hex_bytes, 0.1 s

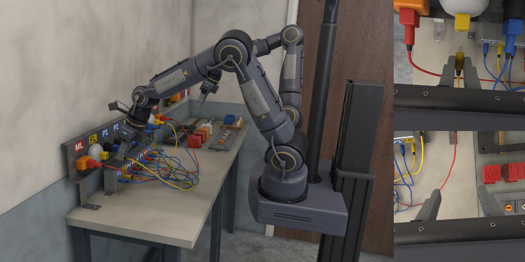R 24 318 1551, -39 91 11, 27 0 96, 60. L -237 397 1049, -39 91 11, 26 0 96, 13. Base. Camera 571, 1 28 96, 100 -3 0

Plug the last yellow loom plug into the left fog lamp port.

7FD8017FC8008008007558617F7827800800800FFF800800800
